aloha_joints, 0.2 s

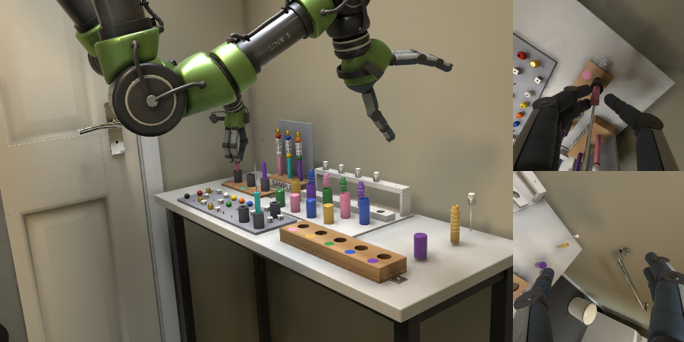R joints 16 2 118 9 -104 13, 578 -348 300, 78 -24 -58, 47 -39 79, 126, tips 0 -75 146, 12 74 147, -12 74 147. L joints 12 28 53 -16 -46 -156, 659 366 86, -6 -1 -100, 87 49 -6, 18, tips 0 17 145, 12 -19 147, -12 -17 147. Torso joints 779. Base. Camera -174 -952 416, 55 80 -24, 81 -58 -7
[0.210, 0.484, 0.923, -0.271, -0.806, -2.715, 0.14, 0.000, 0.017, 0.145, 0.012, -0.019, 0.147, -0.012, -0.017, 0.147, 0.282, 0.038, 2.053, 0.157, -1.812, 0.234, 1.00, 0.000, -0.075, 0.146, 0.012, 0.074, 0.147, -0.012, 0.074, 0.147, 0.779, 0.000, 0.000, 0.000]

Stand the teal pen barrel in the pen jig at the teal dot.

[0.210, 0.480, 0.939, -0.268, -0.818, -2.718, 0.13, 0.000, 0.017, 0.145, 0.012, -0.016, 0.147, -0.012, -0.017, 0.147, 0.282, 0.038, 2.053, 0.157, -1.811, 0.234, 1.00, 0.000, -0.075, 0.146, 0.012, 0.074, 0.147, -0.012, 0.074, 0.147, 0.779, 0.000, 0.000, 0.000]
